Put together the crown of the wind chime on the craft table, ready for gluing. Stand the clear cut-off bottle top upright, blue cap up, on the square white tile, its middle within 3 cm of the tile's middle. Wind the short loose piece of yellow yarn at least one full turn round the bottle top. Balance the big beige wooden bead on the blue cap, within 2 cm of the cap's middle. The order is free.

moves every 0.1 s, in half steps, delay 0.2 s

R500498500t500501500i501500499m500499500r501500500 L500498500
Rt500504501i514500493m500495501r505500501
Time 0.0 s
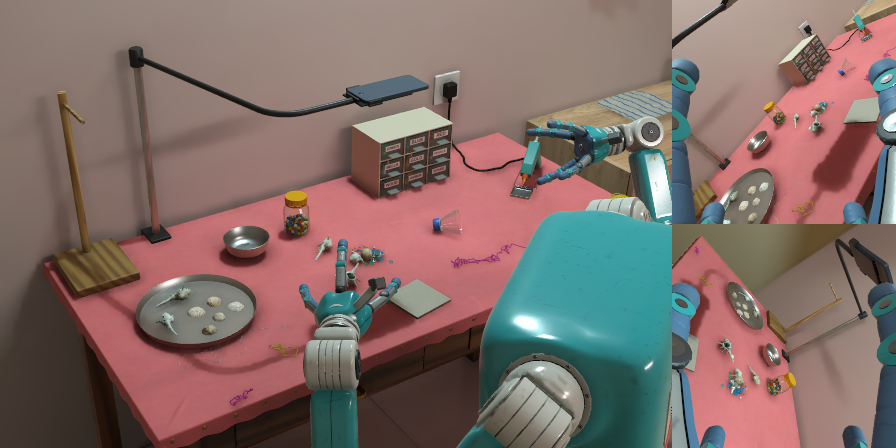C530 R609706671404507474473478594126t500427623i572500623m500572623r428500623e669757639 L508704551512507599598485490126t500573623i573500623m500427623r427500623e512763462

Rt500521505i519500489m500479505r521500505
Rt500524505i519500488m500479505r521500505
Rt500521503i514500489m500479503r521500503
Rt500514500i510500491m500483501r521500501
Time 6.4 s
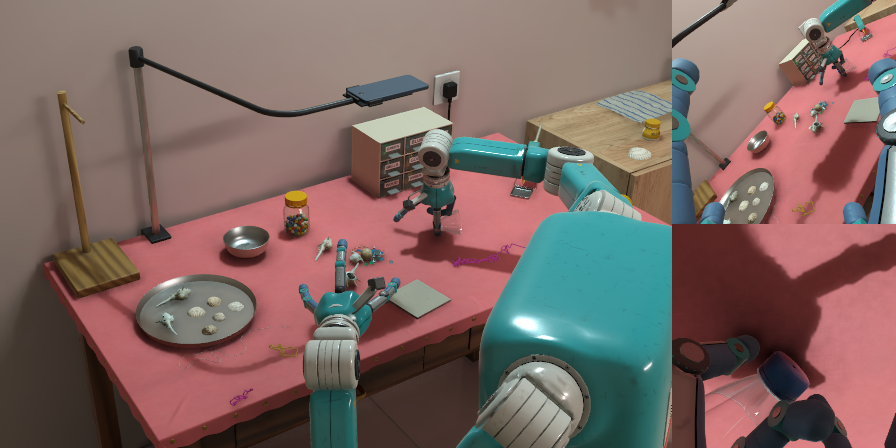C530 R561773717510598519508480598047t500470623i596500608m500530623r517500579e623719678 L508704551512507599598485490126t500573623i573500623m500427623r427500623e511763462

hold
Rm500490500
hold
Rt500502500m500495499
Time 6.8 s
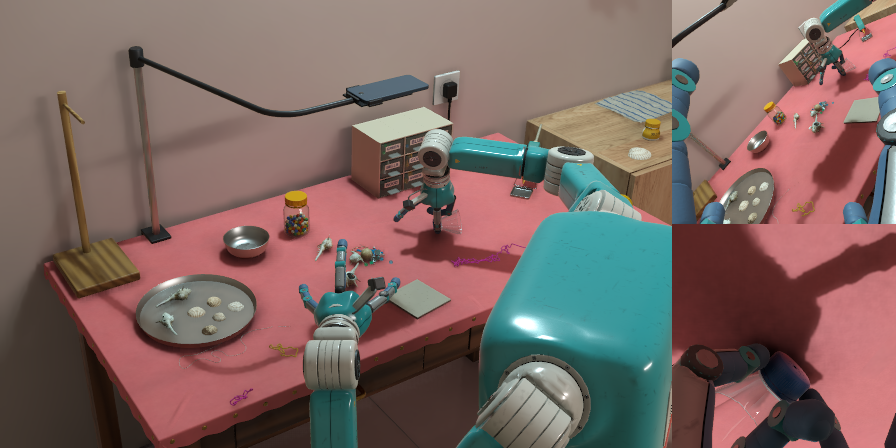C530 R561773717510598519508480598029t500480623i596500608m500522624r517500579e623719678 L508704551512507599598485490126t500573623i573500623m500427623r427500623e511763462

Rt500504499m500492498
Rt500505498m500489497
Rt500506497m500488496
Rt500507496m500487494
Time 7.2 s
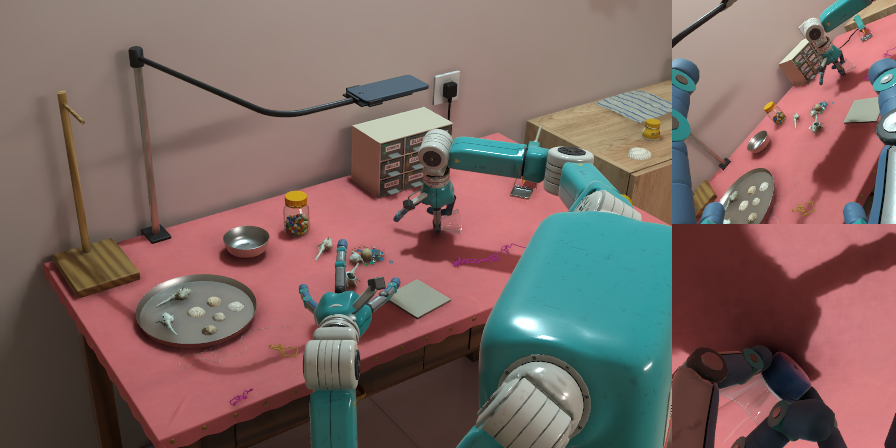C530 R561773717510598519508480598027t500480624i596500608m500520624r517500579e623719678 L508704551512507599598485490126t500573623i573500623m500427623r427500623e511763462

Rt500508496m500486493
hold
hold
R501484498
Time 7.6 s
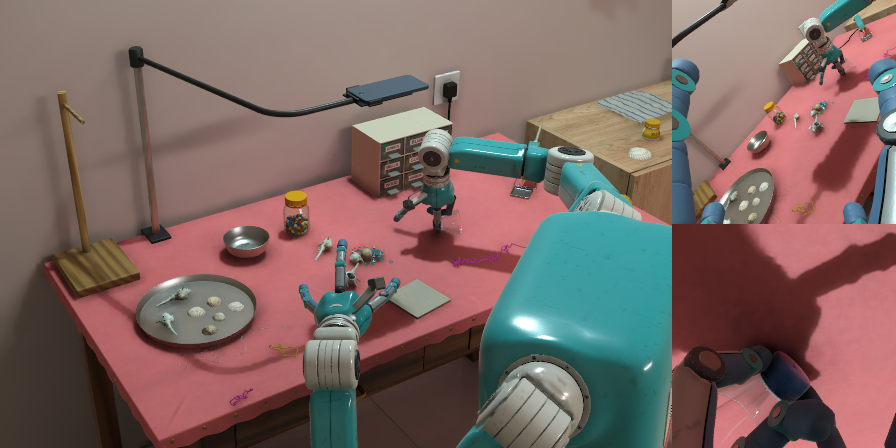C530 R561773717510598519508480598025t500480623i596500608m500519623r517500579e623719678 L508704551512507599598485490126t500573623i573500623m500427623r427500623e511763462

R501470498
R498454499
R500446494500498503500
R494446476497496513500
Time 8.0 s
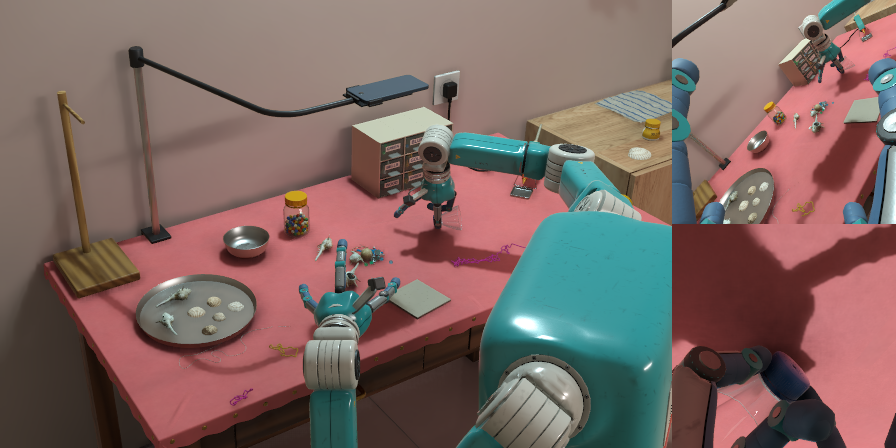C530 R561769717510598519508480598025t500480623i596500608m500519623r517500579e623717678 L508704551512507599598485490126t500573623i573500623m500427623r427500623e511763462

R489456457495494522500
R486472446494490529500e548490496
R484486442493490533500e553498493
R485494440493490533500
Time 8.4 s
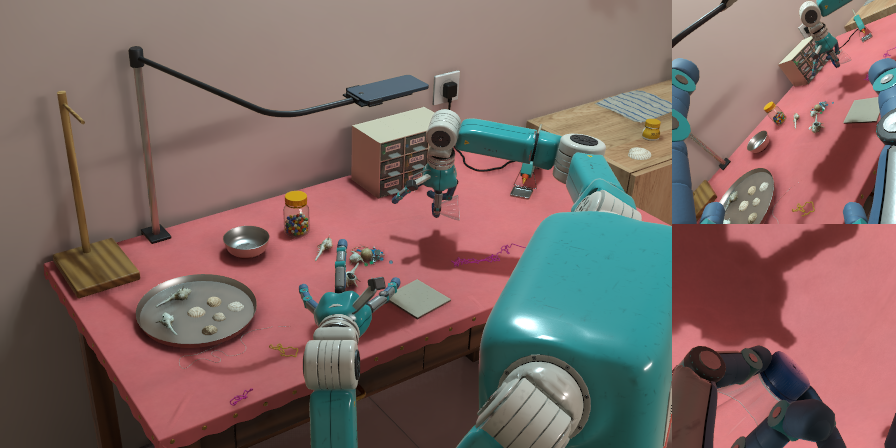C530 R559759710497598517507483598025t500480623i596500608m500519623r517500579e628712678 L508704551512507599598485490126t500573623i573500623m500427623r427500623e511763462

R484496439491488532500
R482494438491488532500
R483494439493490533500
R484496439493490533500
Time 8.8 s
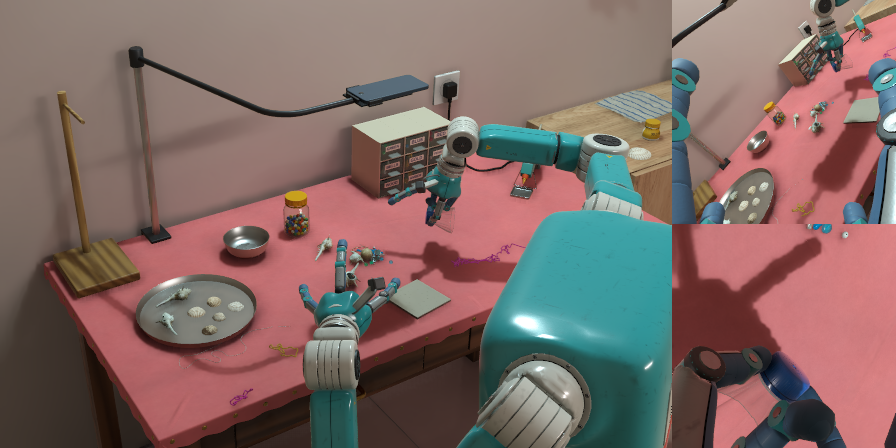C530 R554758697472595510501490599025t500480623i596500608m500519623r517500579e639711677 L508704551512507599598485490126t500573623i573500623m500427623r427500623e512763462

R482496440492488535500
R482496440492488535500
R484496442493490533500
R484496442493490533500e527556478
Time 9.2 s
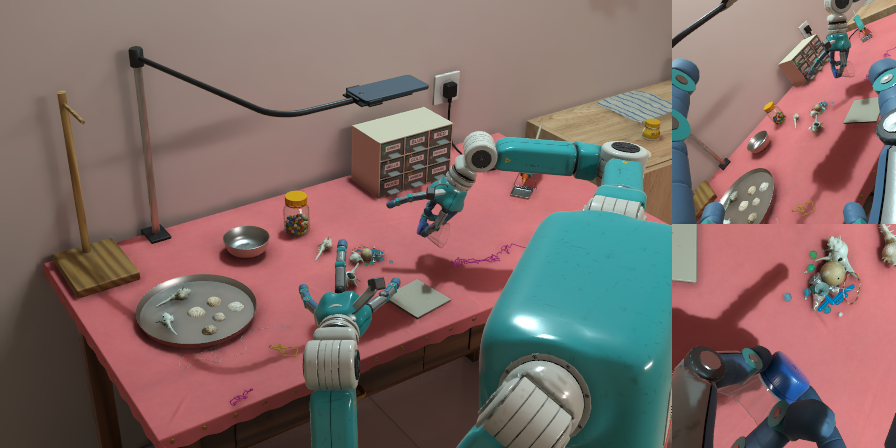C530 R550757683448585502495495600025t500480623i596500608m500519623r517500579e649714674 L508704551512507599598485490126t500573623i573500623m500427623r427500623e512763462

R482496440491488532500e523562475
R482496440491488532500
R482496440493490533500
R482496440493490533500
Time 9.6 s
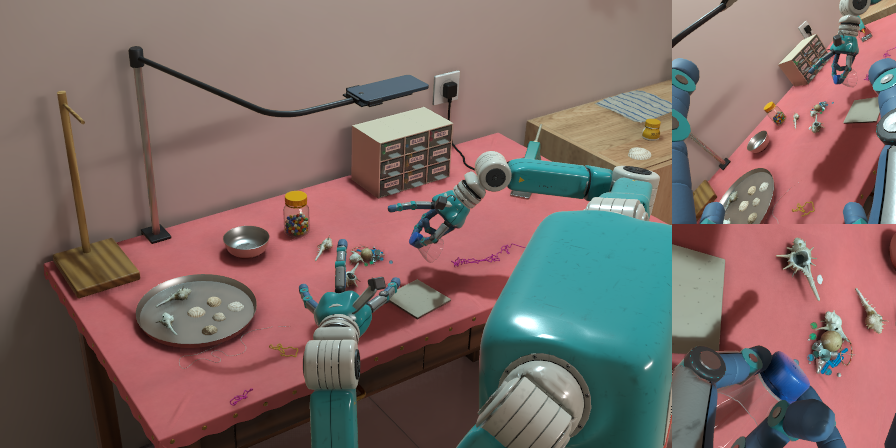C530 R545756670429570492488499599025t500480623i596500608m500519623r517500579e655725669 L508704551512507599598485490126t500573623i573500623m500427623r427500623e512763462

R482496440493490533500
R482498440493490533500
R482498443493490530500
R486498452494490526500
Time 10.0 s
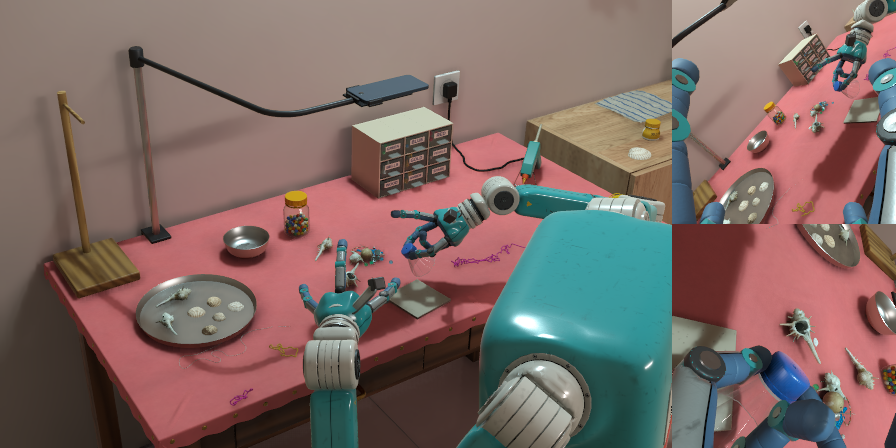C530 R541755657414549483480500598025t500480623i596500608m500519623r517500579e658738662 L508704551512507599598485490126t500573623i573500623m500427623r427500623e512763462

R488498461495492522500
R494496479497496513500
R498496493
R501498498
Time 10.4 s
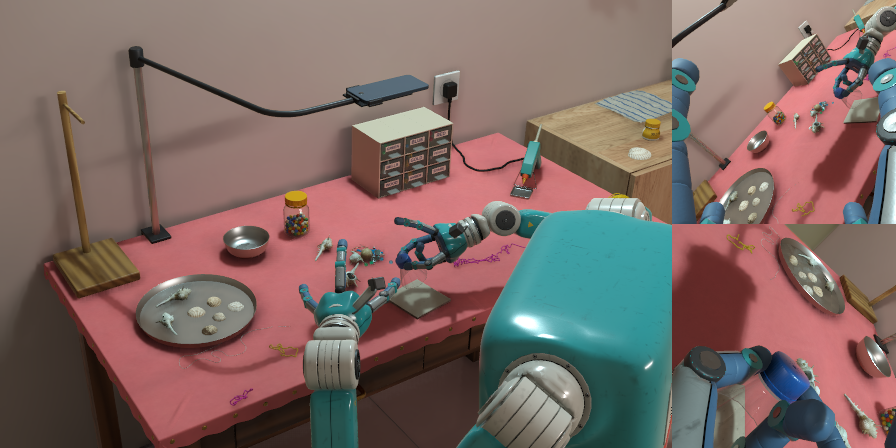C530 R538755647408531475474500597025t500480623i596500608m500519623r517500579e658748656 L508704551512507599598485490126t500573623i573500623m500427623r427500623e512763462

hold
hold
R501506498
R501514496
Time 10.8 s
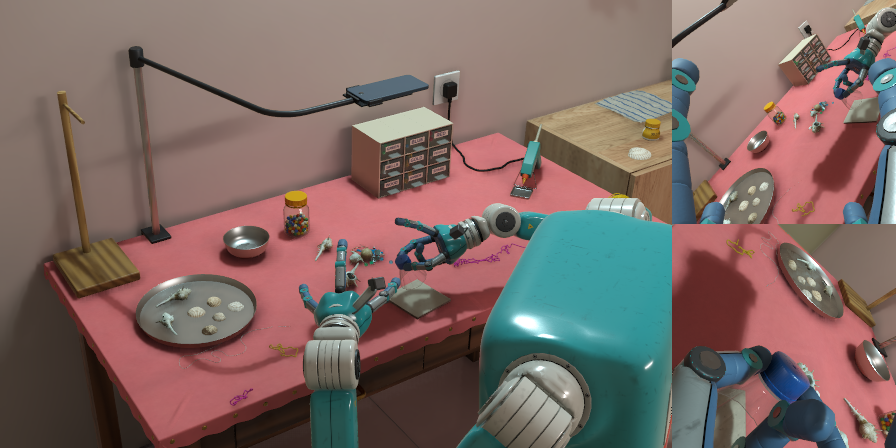C530 R538755646408531475474500597025t500480623i596500608m500519623r517500579e658749655 L508704551512507599598485490126t500573623i573500623m500427623r427500623e512763462

R500520494
R501522496
R510520498
R517514501
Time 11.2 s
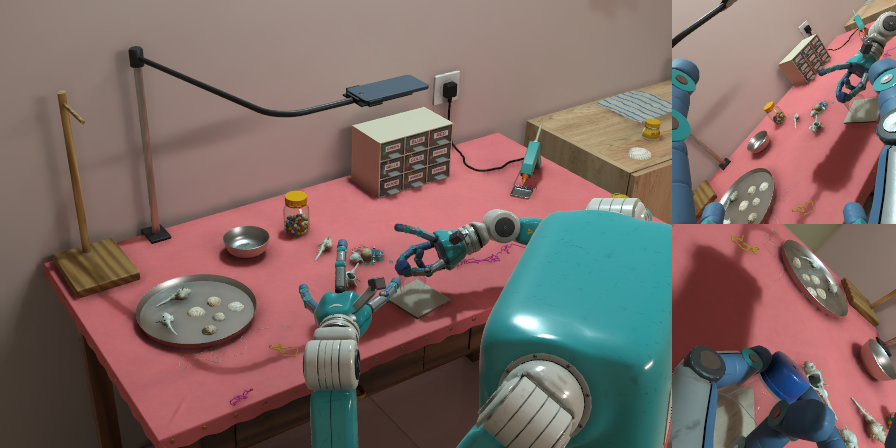C530 R537758646408531475474500596025t500480623i596500608m500519623r517500579e658750654 L508704551512507599598485490126t500573623i573500623m500427623r427500623e512763462

R523508504
R525506505
R522504505
R517506504
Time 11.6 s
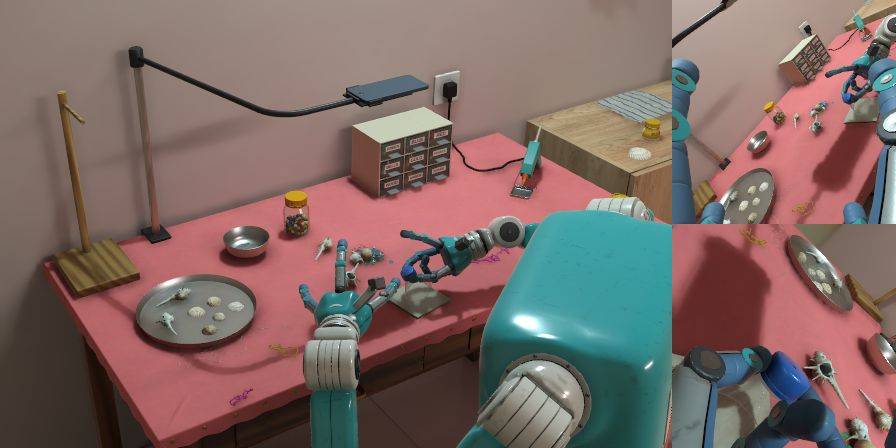C530 R541762646408531475474500597025t500480623i596500608m500519623r517500579e662751651 L508704551512507599598485490126t500573623i573500623m500427623r427500623e512763462

R510504503
hold
hold
hold
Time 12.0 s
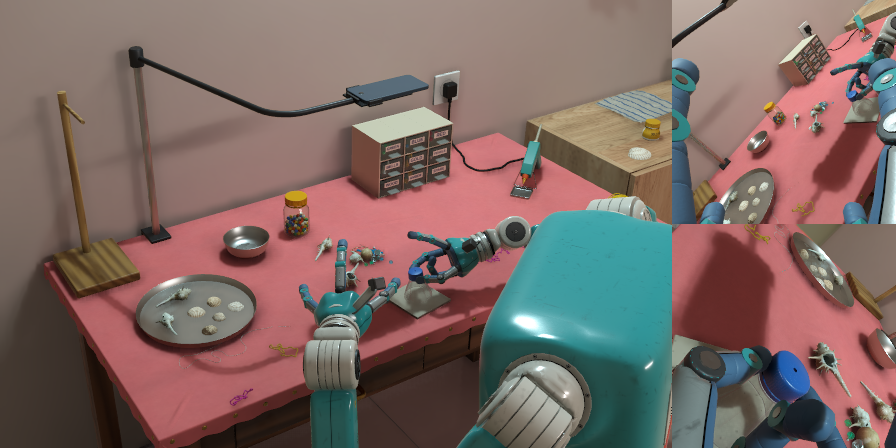C530 R544763647408531475474500597025t500480623i596500608m500519623r517500579e665750650 L508704551512507599598485490126t500573623i573500623m500427623r427500623e512763462

Rt500489500m500511500
Rt500484499m500509499
Rt500483498m500509498
Rt500494500m500506500
Rt500505501m500502501
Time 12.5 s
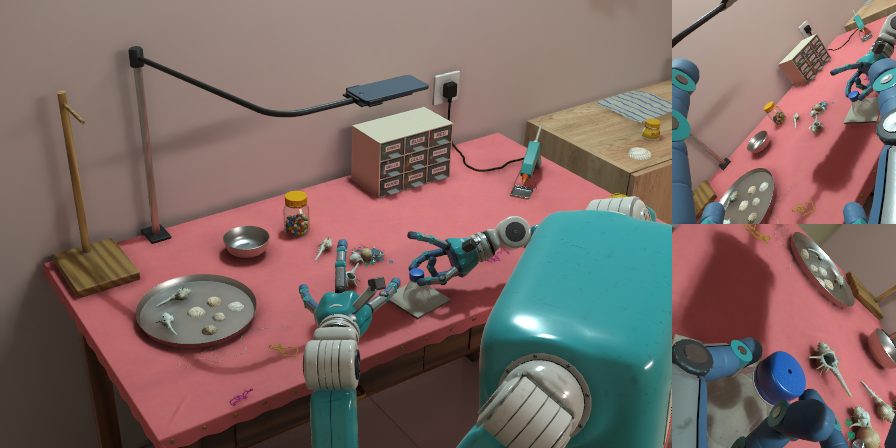C530 R544763647408531475474500597043t500469623i596500608m500525623r517500579e665750649 L508704551512507599598485490126t500573623i573500623m500427623r427500623e512763462

Rt500509501m500500501
Rm500498501
hold
hold
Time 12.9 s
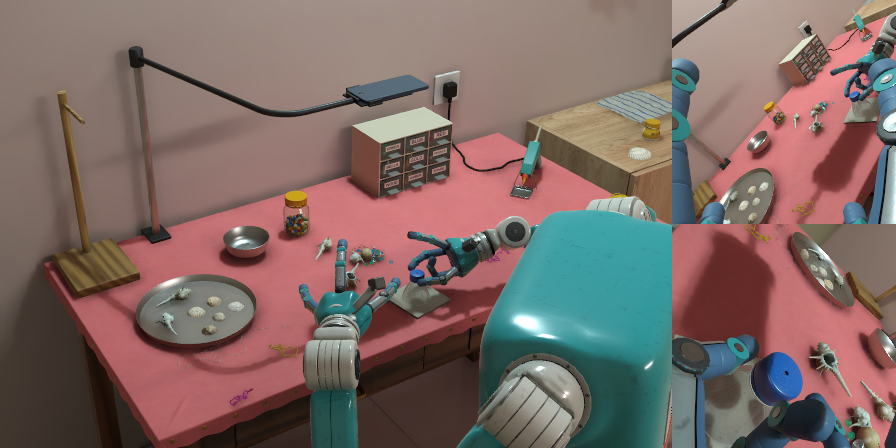C530 R544763647408531475474500597044t500471623i596500608m500528623r517500579e665750650 L508704551512507599598485490126t500573623i573500623m500427623r427500623e512763462

Rt500501500
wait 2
R506488500
R512476502
R516468503
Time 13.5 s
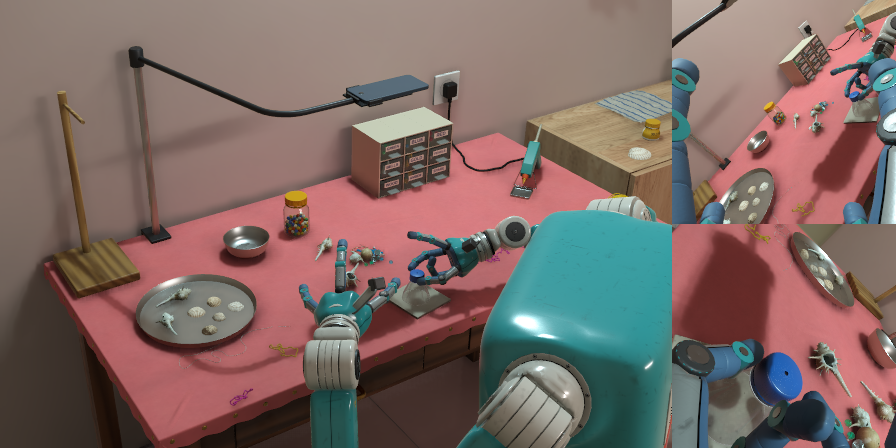C530 R544763647408531475474500597040t500474623i596500608m500526623r517500579e665750650 L508704551512507599598485490126t500573623i573500623m500427623r427500623e512763462

R517462504
R522454505
R523452504
R514468502
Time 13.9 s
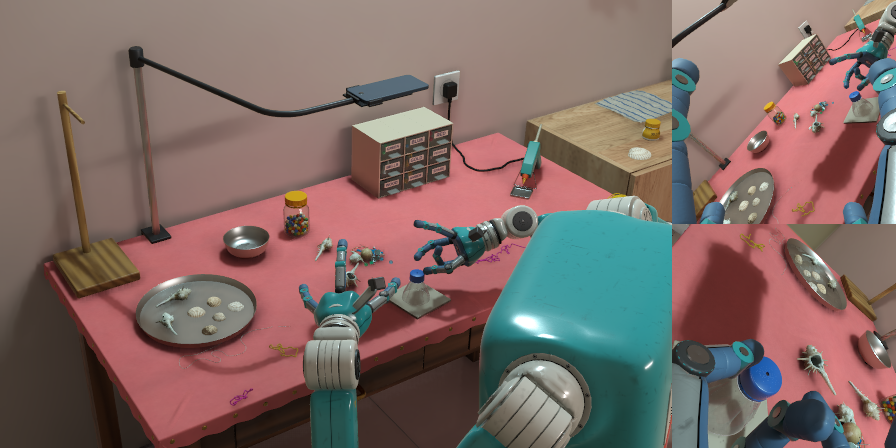C530 R548755648408531475474500597040t500474623i596500608m500526623r517500579e668746650 L508704551512507599598485490126t500573623i573500623m500427623r427500623e512763462

hold
hold
hold
Rt500508500m500492500
Rt500511500m500490500
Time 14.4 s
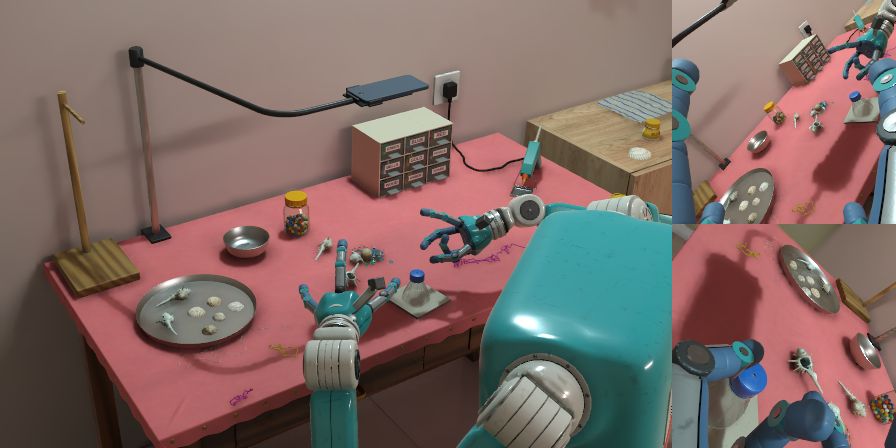C530 R550750648408531475474500597040t500474623i596500608m500526623r517500579e671743651 L508704551512507599598485490126t500573623i573500623m500427623r427500623e512763462

Rt500510500m500490500
hold
hold
hold
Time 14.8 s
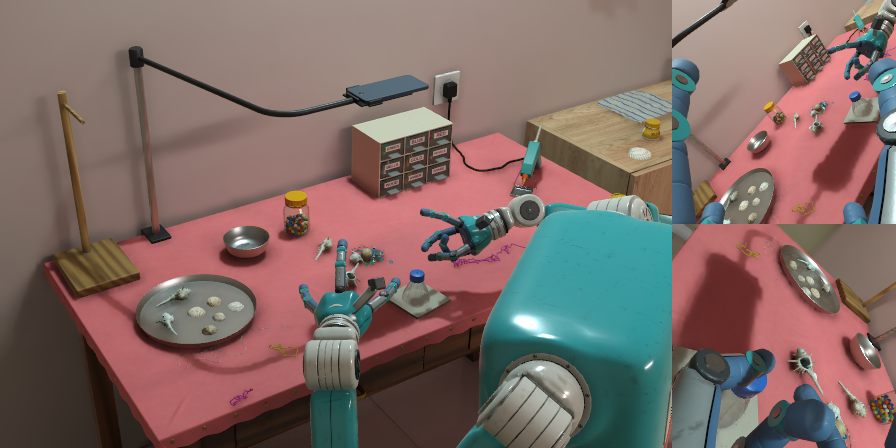C530 R550750648408531475474500597021t500484623i596500608m500518624r517500579e670743651 L508704551512507599598485490126t500573623i573500623m500427623r427500623e512763462

hold
hold
hold
Rt500502499
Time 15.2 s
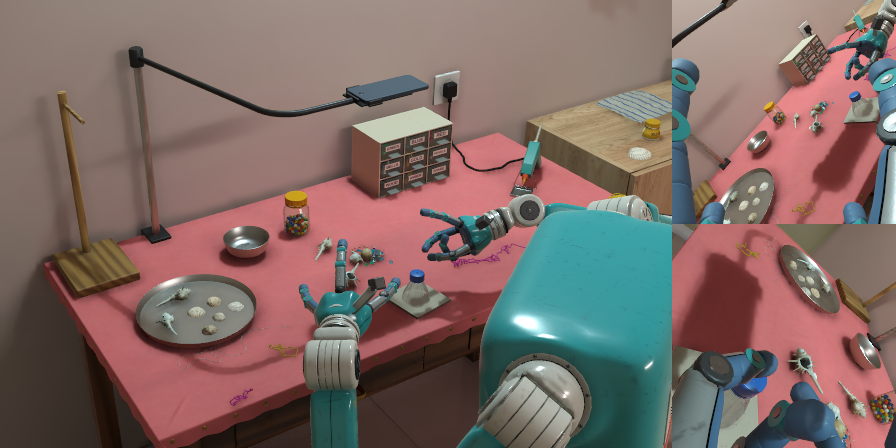C530 R550750648408531475474500597017t500485623i596500608m500516623r517500579e670743651 L508704551512507599598485490126t500573623i573500623m500427623r427500623e512763462

Rt500502498
Rt500502498
R498496499t500502499
R482492485501504493500
R460488466500506487500e458480546
R441484452500510482500e423514545
R430480446500514479500e390544538
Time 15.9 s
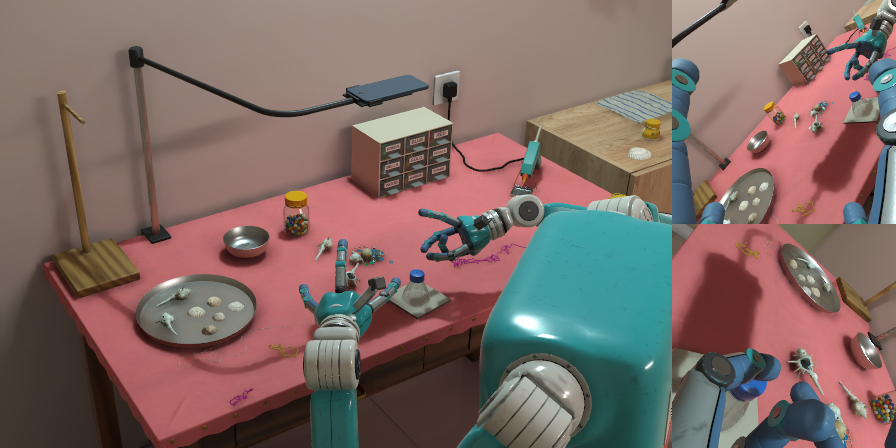C530 R549750647409533476475501597014t500488621i596500608m500515623r517500579e669741653 L508704551512507599598485490126t500573623i573500623m500427623r427500623e512763462

R424478444501516477500e358546535
R423480443499516476500e338536531
R421486441499518476500e325524518
R421496441501518474500e325514499
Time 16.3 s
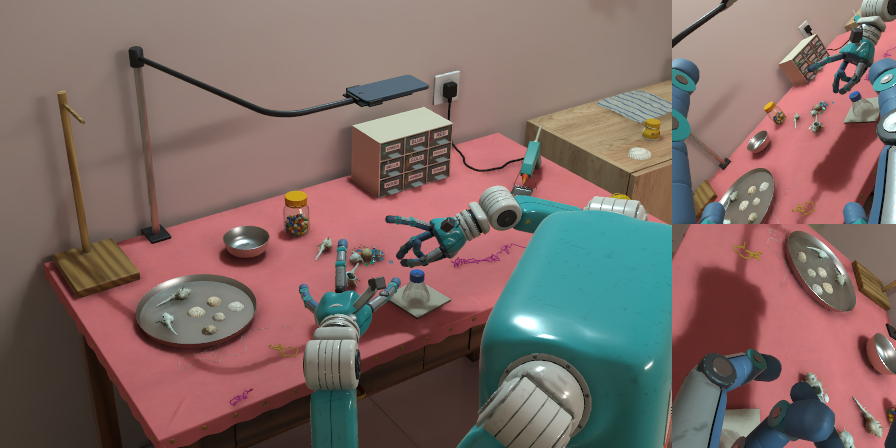C530 R534747636413547484484503599014t500488621i596500608m500515623r517500579e646747662 L508704551511507599598485490126t500573623i573500623m500427623r427500623e512763462

R421510441501516474500e336508480
R423522443499516473500e354506463
R427532444499516473500
R428538442501516474500
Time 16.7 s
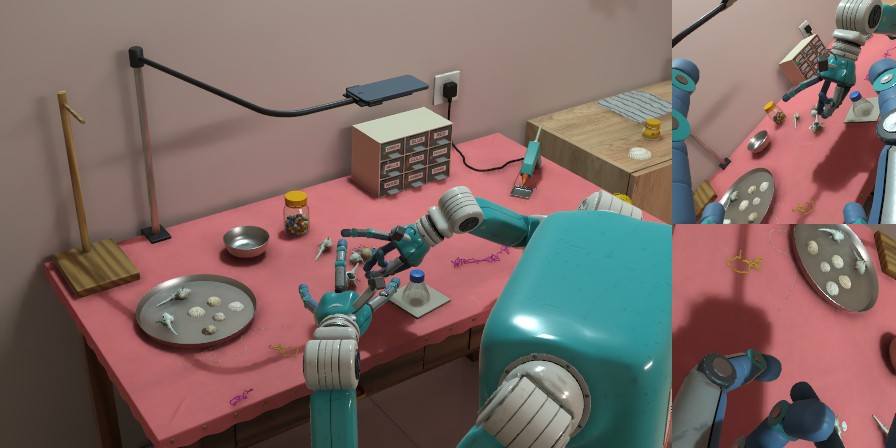C530 R516747623422562495498505600014t500488621i596500608m500515623r517500579e609751662 L508704551511507599598485490126t500573623i573500623m500427623r427500623e512763462

R430540443499516476500
R429538445499516476500e401470453
R430538446501516474500e406448463
R433536449499516476500e413444458
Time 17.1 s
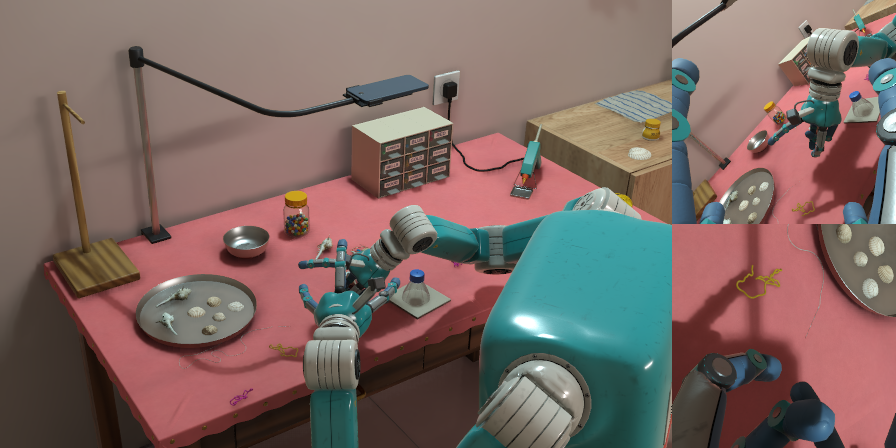C530 R500756611436576504511504599014t500488621i596500608m500515623r517500579e582751651 L508704551511507599598485490126t500573623i573500623m500427623r427500623e512763462

R442530457498514480500e431456455
R456524465499510486500e449472455
R476512479499504492500e474488472
hold
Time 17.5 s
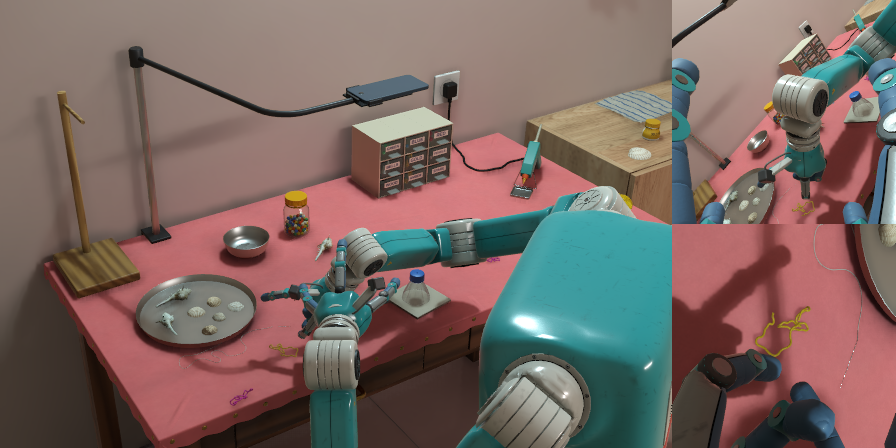C530 R486765600451587511523501597014t500488621i596500608m500515623r517500579e564740641 L507704551511507599598485490126t500573623i573500623m500427623r427500623e512763462

L503496500
hold
hold
hold
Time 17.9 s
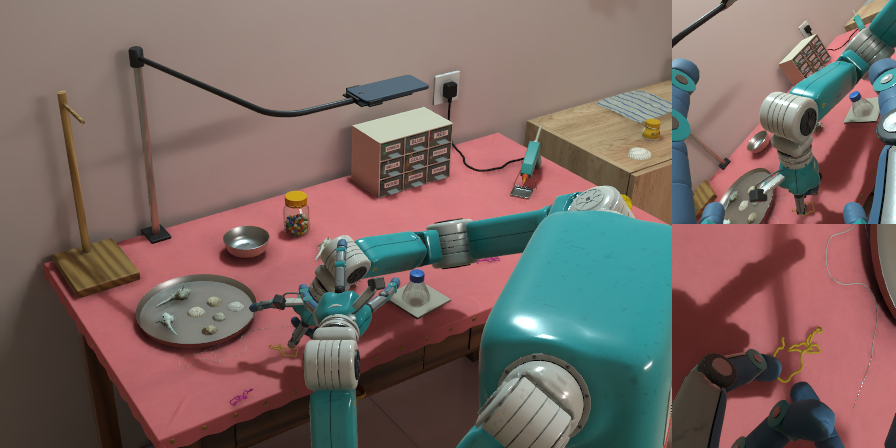C530 R483767598455588512525500597014t500488621i596500608m500515623r517500579e560738638 L508704551512507599598485490126t500573623i573500623m500427623r427500623e511763462

R487512500500504500500
R474524499500508500500
R481526497
R496522499
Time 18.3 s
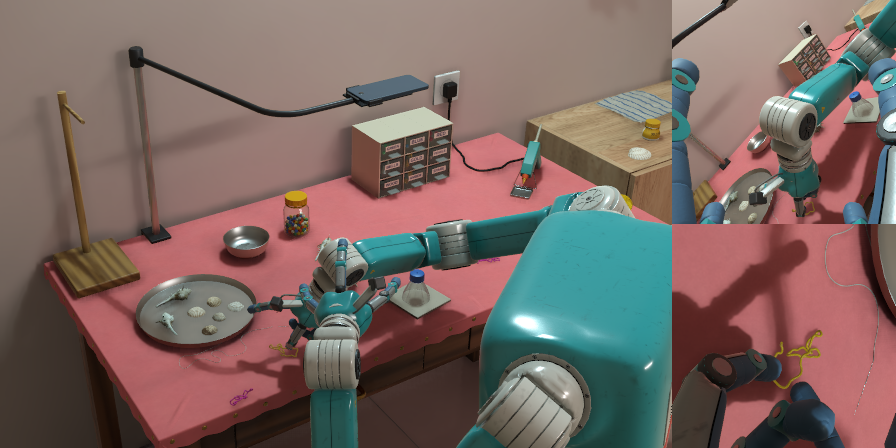C530 R481769598455589513527500596014t500488621i596500608m500515623r517500579e560738637 L508704551512507599598485490126t500573623i573500623m500427623r427500623e511763462

R502514501
hold
R501498498
hold
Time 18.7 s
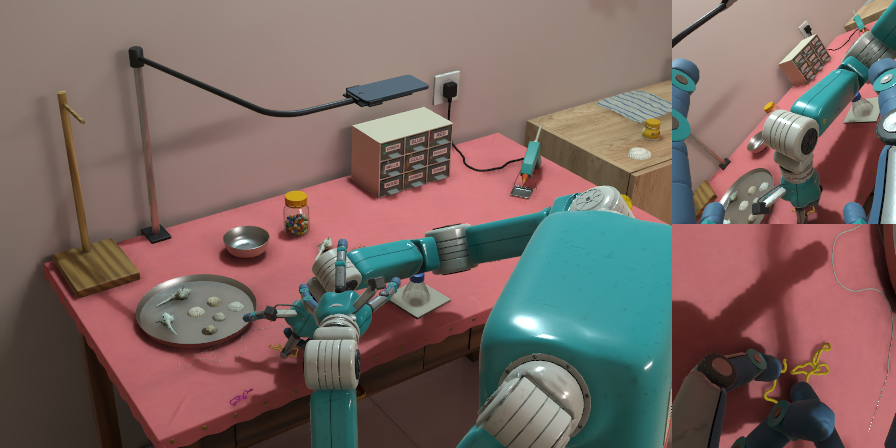C530 R479773598455588513529500596014t500488621i596500608m500515623r517500579e559740635 L508704551512507599598485490126t500573623i573500623m500427623r427500623e511763462

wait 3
R500500500
R500502500
R503504500
R503504500
R500502500
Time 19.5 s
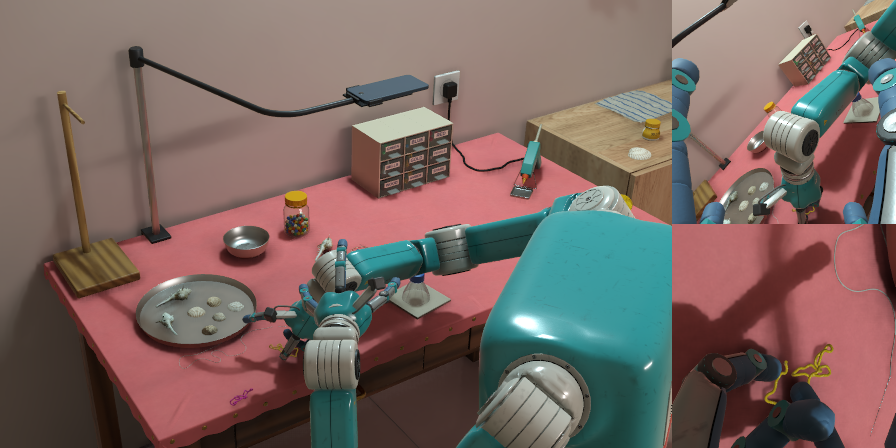C530 R479774598455588513528500596014t500488621i596500608m500515623r517500579e559740635 L508704551512507599598485490126t500573623i573500623m500427623r427500623e511763462

R500502500
R501496498
hold
hold
hold
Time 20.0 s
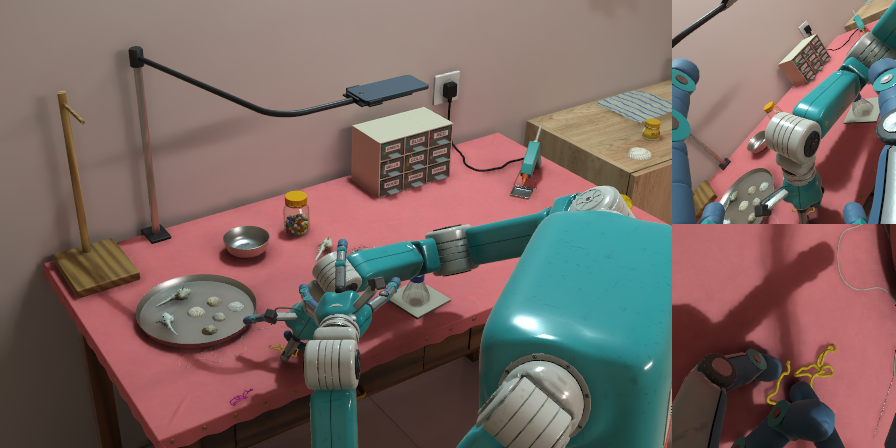C530 R479774598455588513528500596014t500488621i596500608m500515623r517500579e560740635 L508704551512507599598485490126t500573623i573500623m500427623r427500623e511763462

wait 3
R500500500
R501502498
R501504498
R501496498
hold
hold
R502498501
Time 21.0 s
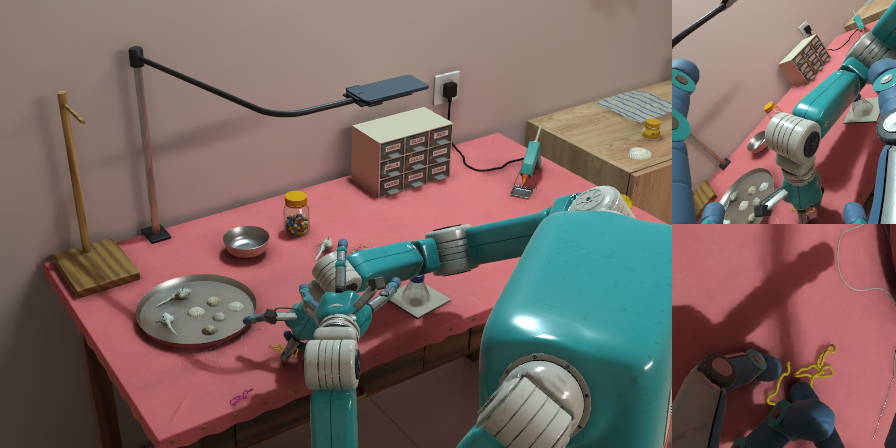C530 R479774597455588513528500596014t500488621i596500608m500515623r517500579e559740635 L508704551512507599598485490126t500573623i573500623m500427623r427500623e511763462

hold
hold
Rt500506500m500487496
hold
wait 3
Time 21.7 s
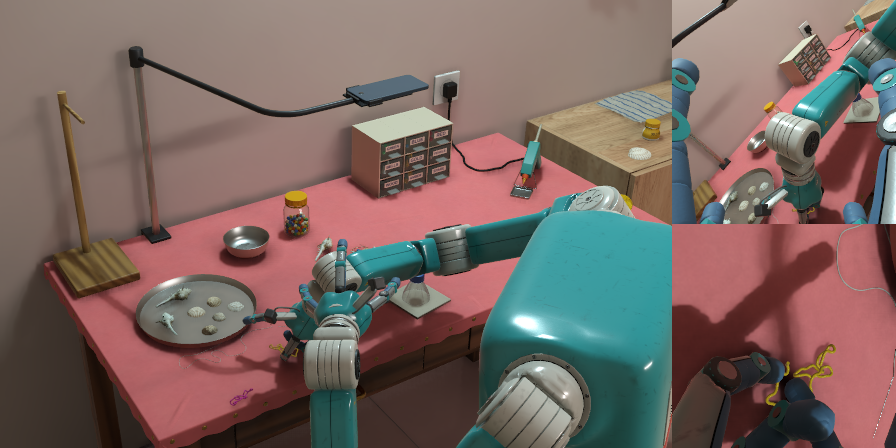C530 R479775598455588513528500596002t500492621i596500608m500507621r517500579e560740635 L508704551512507599598485490126t500573623i573500623m500427623r427500623e511763462

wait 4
R501490498
R501484498
R501482498
R501482498502500501500
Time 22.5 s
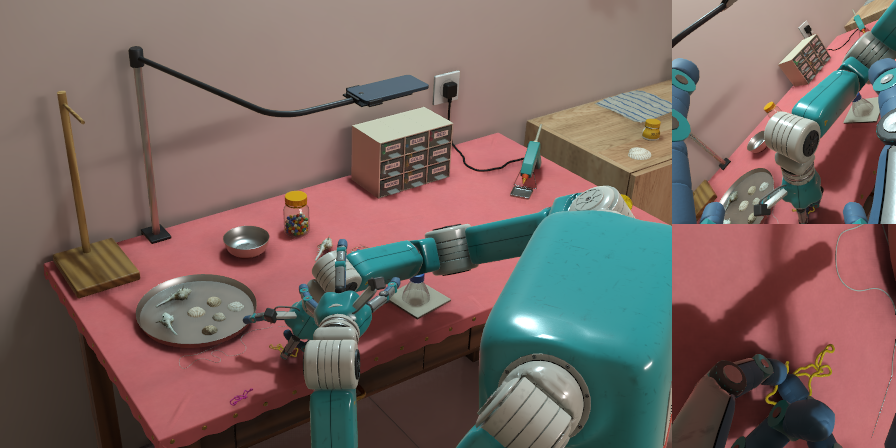C530 R479774598455588513529500596000t500493622i596500608m500504620r517500579e559740635 L508704551512507599598485490126t500573623i573500623m500427623r427500623e511763462

R503478500
R503474500
R500468500
R501464498
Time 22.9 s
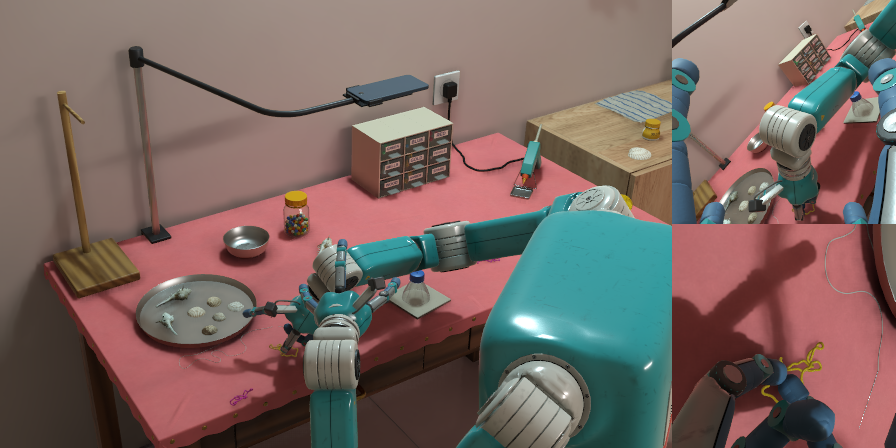C530 R479770598455588514529500596000t500493622i596500608m500504620r517500579e559738635 L508704551512507599598485490126t500573623i573500623m500427623r427500623e511763462

R501474498
hold
hold
hold
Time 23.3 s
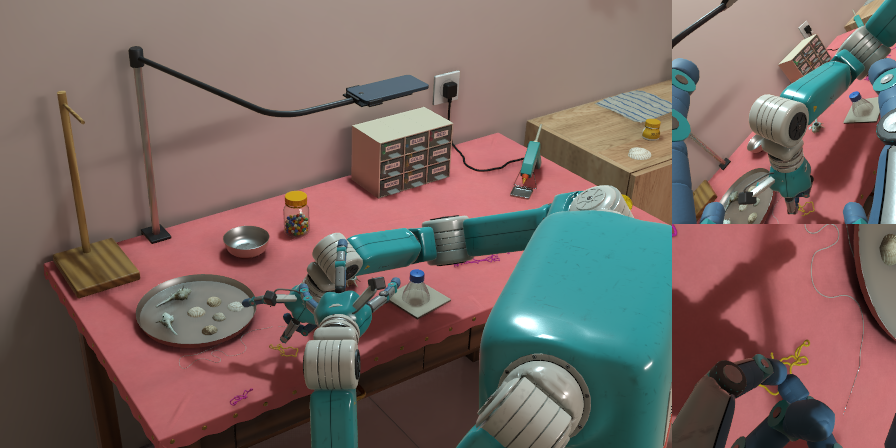C530 R479764598455588514529500596000t500493622i596500608m500504620r517500579e557735636 L508704551512507599598485490126t500573623i573500623m500427623r427500623e511763462

Rt500495499m500509502
Rm500510503
hold
Rt500499499m500506501
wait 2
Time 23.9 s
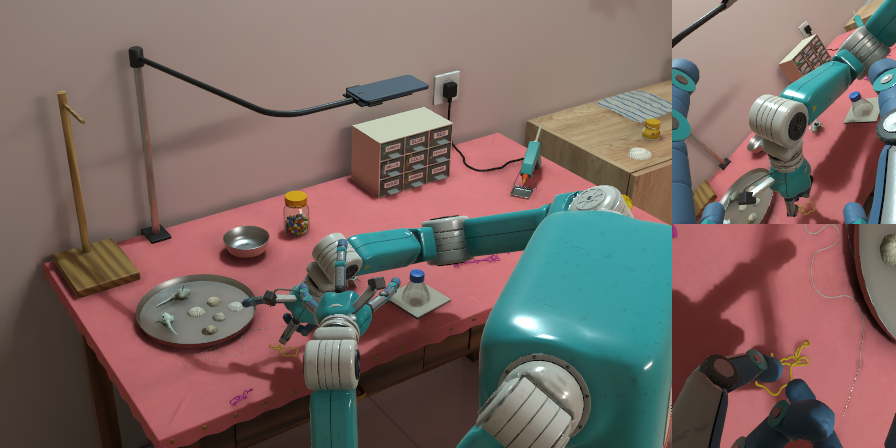C530 R479765598455588514529500596010t500489621i596500608m500512623r517500579e557735636 L508704551512507599598485490126t500573623i573500623m500427623r427500623e511763462

hold
Rt500499501
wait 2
R500508500500492500500
R499520502500482500500
R496528505500478500500
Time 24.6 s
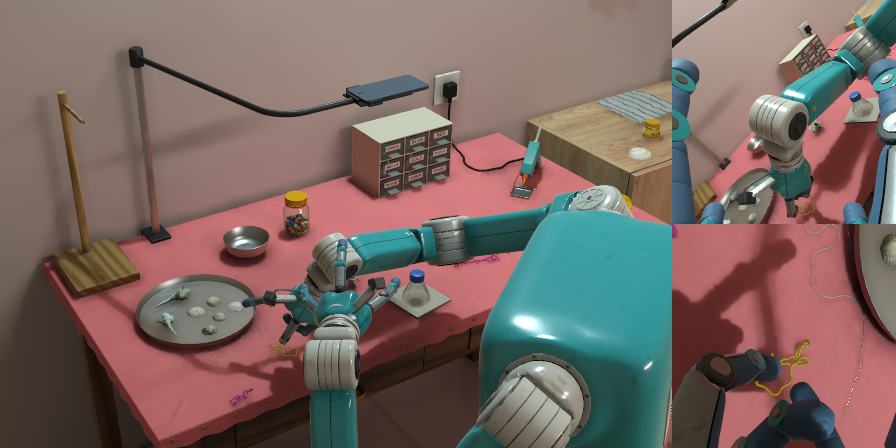C530 R479765598455588514529500596014t500488621i596500608m500515623r517500579e557735636 L508704551512507599598485490126t500573623i573500623m500427623r427500623e511763462

R496528505500480500500
R499524502500486500500
R500516500
R501512498
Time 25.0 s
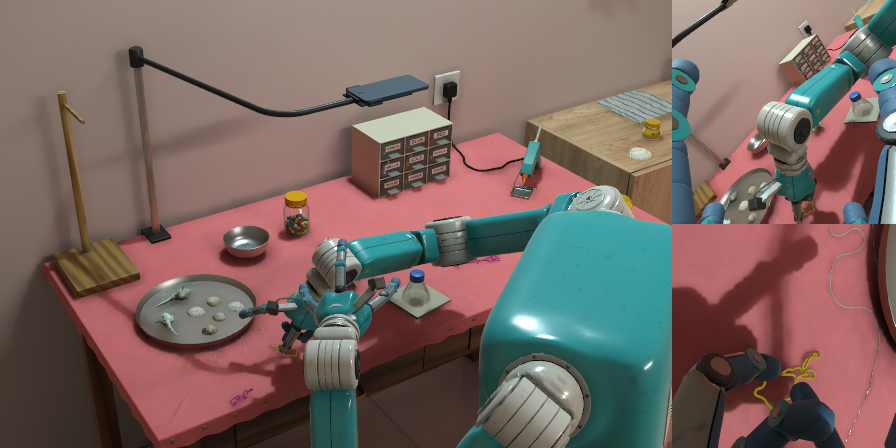C530 R478770598454588507514500599014t500488621i596500608m500515623r517500579e560737638 L508704551512507599598485490126t500573623i573500623m500427623r427500623e511763462

R501510498
R501504498
hold
hold
